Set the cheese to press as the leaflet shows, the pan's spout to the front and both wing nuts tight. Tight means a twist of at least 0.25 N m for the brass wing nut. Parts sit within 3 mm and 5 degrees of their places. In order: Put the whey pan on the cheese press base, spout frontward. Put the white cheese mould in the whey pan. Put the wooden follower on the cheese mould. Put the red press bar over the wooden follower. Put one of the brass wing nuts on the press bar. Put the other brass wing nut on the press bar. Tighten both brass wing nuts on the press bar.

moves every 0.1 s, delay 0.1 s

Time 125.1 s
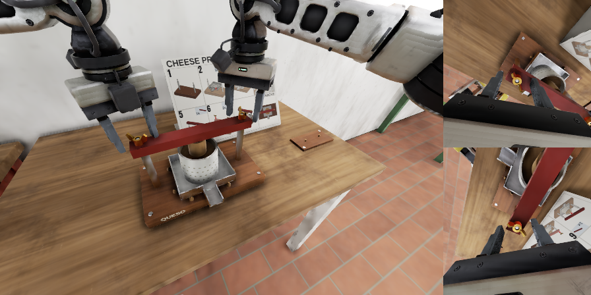C541 R511556337500600500403500525057e566517295 L456555312500600500556500583057e392505280 E506541

R500500500500482500460 L500500500500482499460
R500500500500494500460 L500501500500495500460
R500500500500498500464 L500500500500499500461
hold
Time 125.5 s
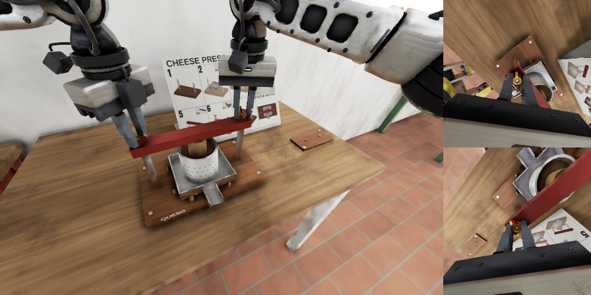C541 R511556337500600500400500508016e567517295 L456556312500600500542500591016e392505280 E506541

R501500500500504500500e501496499 L500500500500504500500
R501500500500525500500 L500500500500523500500
R501500500500547500500 L500500500500543500500
R500500500500558500500 L500500500500553500500e499505502
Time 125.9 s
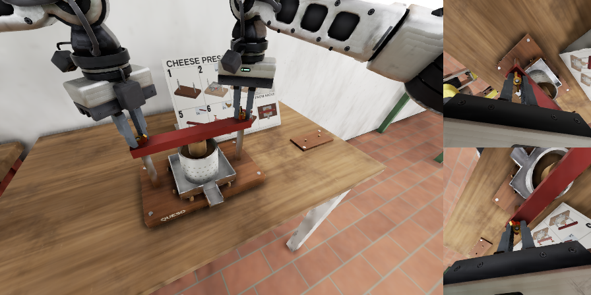C541 R511556337500600500409500541016e567516294 L456556312500600499568500573016e391507281 E506541

R500500500500560500500 L500500500500555500500
R500500500500560500500 L500500500501555500500
R500500500500559500500 L500500500501555500500
R500500500500559500500 L500500500500556500500
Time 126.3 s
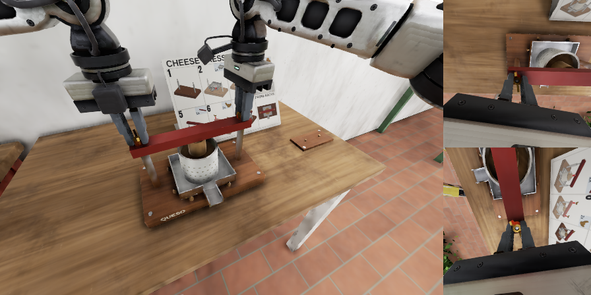C541 R511556337500600500473500596016e567514294 L456556312500600500600500502016e391510282 E506541

R500500500500560500500 L500500500500556500500e500504502
R500500501500560500500 L500500500500555500500
R500500501500560500500 L500500500500555500500
R500500501500560500500e499491497 L500499500500556500500
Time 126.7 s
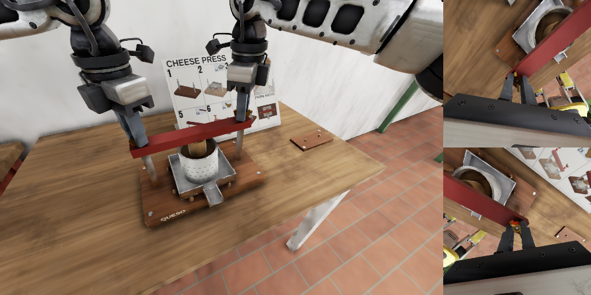C541 R511556337500600500556500583016e567512293 L456556313500600500570500429016e391512283 E506541

R500499501500560500500 L500499500500556500500
R500499501500560500500 L500499500500555500500e500504502
R500499501500560500500 L500499500501553500500
R500499501500560500500 L500499500501540500500
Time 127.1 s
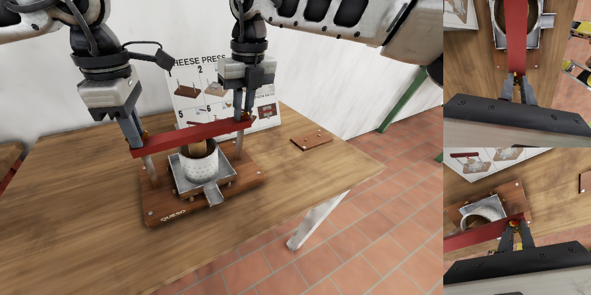C541 R511556337500600500599500510016e566509292 L456556313500600500499500400016e391515284 E506541

R500499501500560500500 L500499500500525501500
R501499501500560500500 L500499500500513501500
R501499501500557500500 L500499500500506500500
R501499501500543499500
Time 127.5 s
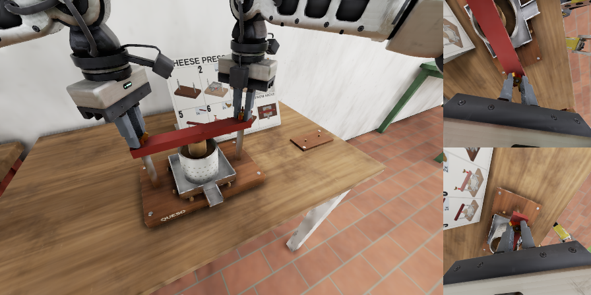C541 R511556337499600500574500432016e566506291 L456556312500600500477500403016e391516285 E506541

R500499501500526499500
R500499501500513500500
hold
hold
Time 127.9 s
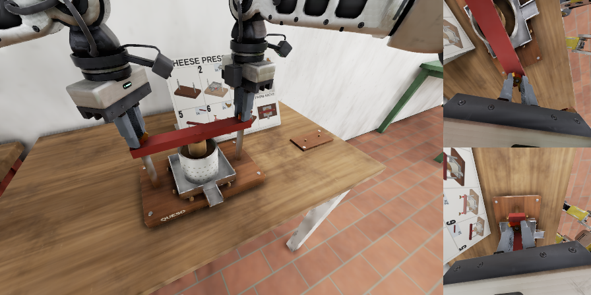C541 R511556337500600500557500418016e566506291 L456556312500600500477500403016e391516285 E506541

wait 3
L501499500
hold
hold
R500499501501512500500 L501499500500509500500
R500499501501520500500 L501499500500517500500
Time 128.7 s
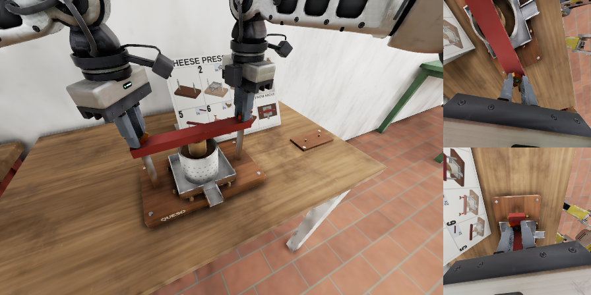C541 R511556337500600500553500415016e566506291 L456556312500600500473500404016e391516285 E506541

R500499501500517500500 L501499500500521500500
L501499500500520500500
L501499500500514500500
L501499500500508500500
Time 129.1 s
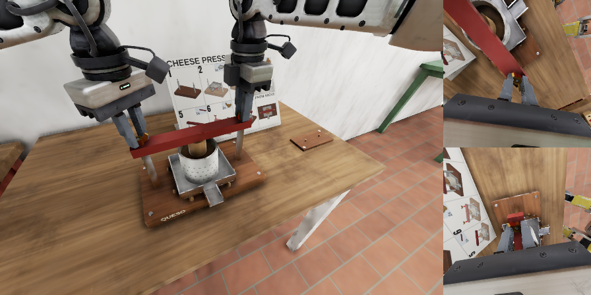C541 R511556337500600500542500409017e566505291 L456556313500600500453500411017e391517285 E506541

hold
hold
R500499501500503500540 L501499500500504500540
R500499501500503500540 L501499500500504500540
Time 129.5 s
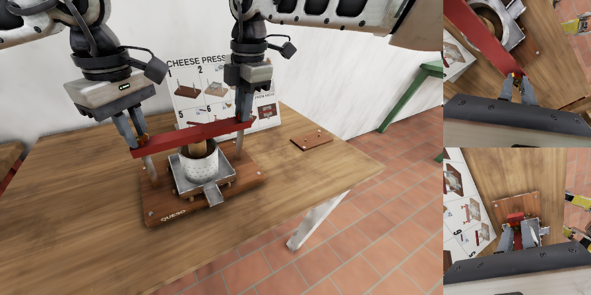C541 R511556338500600500541500409038e565505291 L456556312500600500452500412022e391517285 E506541

R500500499500502500522 L500499500500503500538
hold
R500499500 L499499500
R500491500 L500491500e502493499
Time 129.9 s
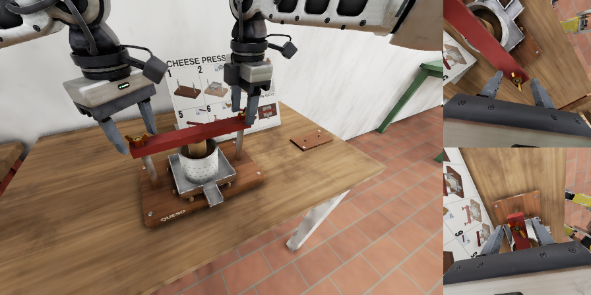C541 R511556337500600500539500408060e565505291 L456555312500600500450500414060e391517285 E506541

R500483500 L500483500
R502481499502497499500 L498482499501497499500
R505485498503493498500 L496485499502493498500
R508489496505487498500 L493489498505488497500
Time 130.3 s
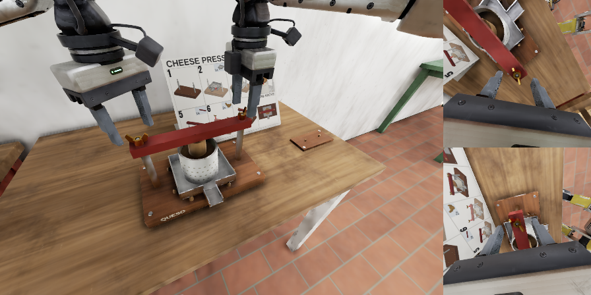C541 R512549337501600502544501410060e565502289 L455549312501600501454502411060e391514284 E506541

R512492495507482497520 L489492497507483496520
R514492494509478497500 L486492497508478495500
R515491493510476497500 L484492497509476495500
R515491493510476498500 L483491496510475495500
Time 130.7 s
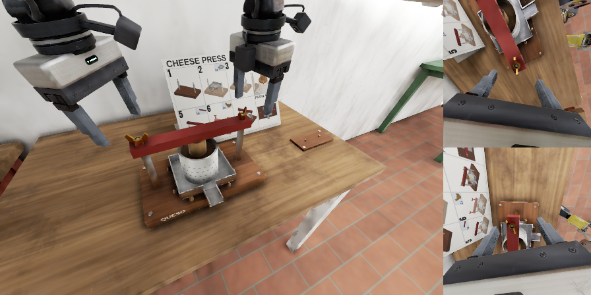C541 R517545335503599515569509428080e575499285 L449545311506599514482515403080e384515276 E506541

R514490493511476499500 L483490496510475496500
R513491494510477500500 L483490497509476498500
R512493494509479501500 L485492497509479499500
R509494495507483501500e522501488 L488494498507484499500
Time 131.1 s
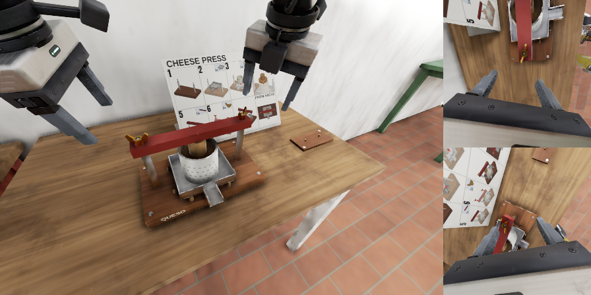C541 R523542332495595530589518457080e587499279 L442541310502595530517529406080e379516269 E506541

R505496497505489501500 L491496498505489500500
R502498499502495501500 L495498499502494500500
hold
hold
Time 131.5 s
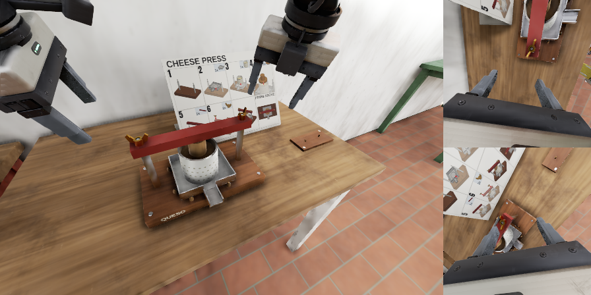C541 R524541331491594533592520468080e591500277 L440540309499594534527533410080e378517267 E506541

hold
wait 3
L500501500
hold
hold
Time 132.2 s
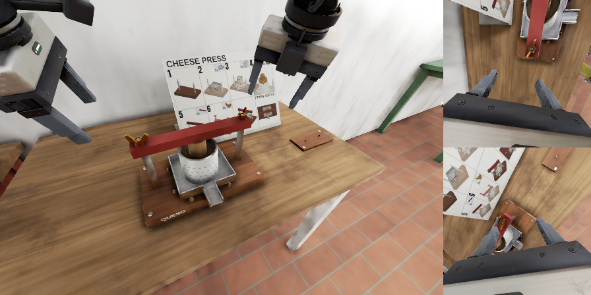C541 R524541331491594533592520467080e591500277 L440541309499594534527533410080e378517267 E506541

hold
hold
hold
hold
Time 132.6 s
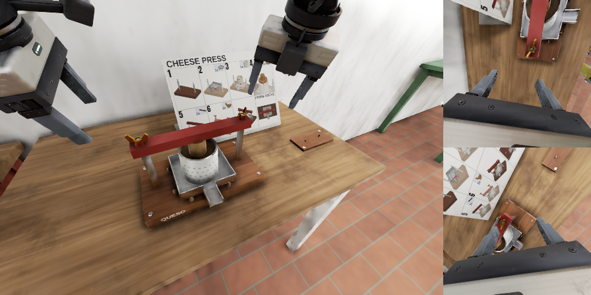C541 R524541331491594533592520467080e591500277 L440541309499594534527533410080e378517267 E506541

hold
hold
hold
hold
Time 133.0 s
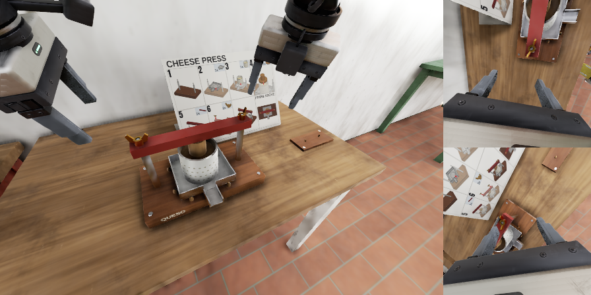C541 R524541331491594533592520467080e591500277 L440541309499594534527533410080e378517267 E506541

done
